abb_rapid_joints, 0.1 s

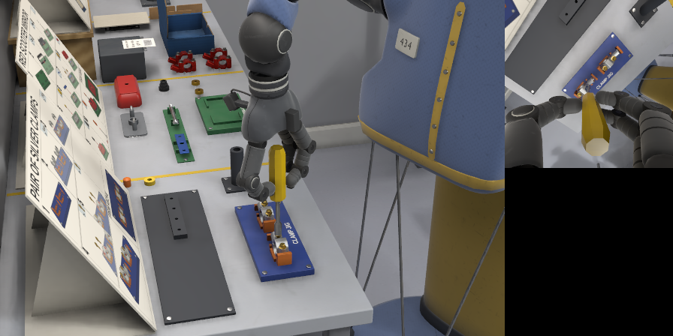R joints 130 11 -116 116 -56 32 1, 583 80 134, -7 0 -100, -97 -24 7, 18, tips 0 -21 158, 15 19 160, -15 20 160. Torso joints 516. Base. Camera 1288 977 813, -52 -70 -49, -80 60 -2
MoveAbsJ [130.2,11.3,-115.8,116.4,-56.4,32.0,0.6], vmax, fine, tool0;
g_MoveTo 17.8;
Set_thumb [0.0,-20.7,157.9];
Set_index [15.2,19.0,159.6];
Set_middle [-15.2,20.1,160.0];
Set_torso [515.9];
Set_base [0.0,0.0,0.0];

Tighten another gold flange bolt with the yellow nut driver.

MoveAbsJ [127.6,13.4,-113.1,117.1,-58.5,29.8,24.6], vmax, fine, tool0;
g_MoveTo 2.9;
Set_thumb [0.0,-17.4,156.6];
Set_index [15.2,16.2,158.5];
Set_middle [-15.2,16.7,158.8];
